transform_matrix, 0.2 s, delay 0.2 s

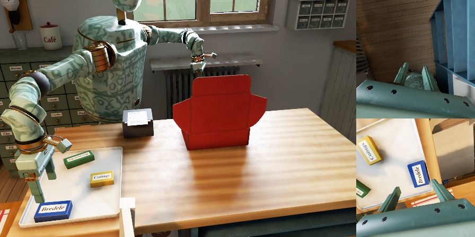R 243 -783 92, 1 1 -100, 33 -95 0, 80. L 456 213 47, 19 1 -98, 4 -100 0, 36. Base. Camera 750 -1261 593, -25 85 -45, 96 28 -2
right matrix: 0.945 0.326 0.015 0.243 0.326 -0.945 0.007 -0.783 0.016 -0.002 -1.000 0.092; gripper: 0.080
left matrix: 0.981 0.038 0.192 0.456 0.037 -0.999 0.010 0.213 0.193 -0.003 -0.981 0.047; gripper: 0.036
base: 0.000 0.000 0.000

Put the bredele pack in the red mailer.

right matrix: 0.930 0.367 0.015 0.238 0.367 -0.930 -0.005 -0.799 0.012 0.010 -1.000 0.090
left matrix: 0.981 0.038 0.192 0.456 0.037 -0.999 0.010 0.213 0.192 -0.003 -0.981 0.047
